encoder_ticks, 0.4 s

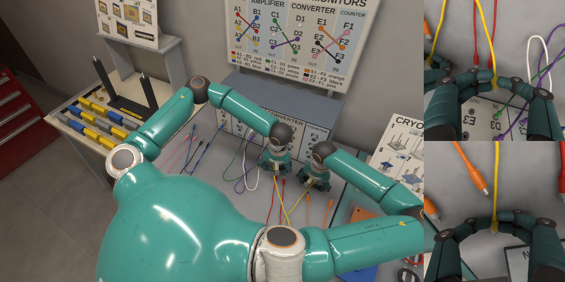R joints 93 74 -70 116 79 -77 -17, 489 -217 0, 12 2 -99, 13 99 4, 9, tips 0 -14 129, 12 12 130, -12 13 130. L joints 129 27 -91 96 95 -78 27, 439 -80 62, 12 5 -99, -37 93 0, 3, tips 0 12 129, 12 -9 130, -12 -9 131. Torso joints 375. Base. Camera -114 -258 868, 52 43 -74, 55 -83 -10
3102,2890,1246,3372,2948,1170,1854,9,0,-14,129,12,12,130,-12,13,130,3521,2358,1013,3144,3134,1160,2357,3,0,12,129,12,-9,130,-12,-9,131,375,0,0,2048

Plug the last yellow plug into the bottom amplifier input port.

3101,2889,1246,3371,2947,1170,1854,0,0,-8,127,12,7,128,-12,7,128,3521,2357,1013,3143,3134,1160,2356,0,0,-1,120,12,1,125,-12,2,124,375,0,0,2048
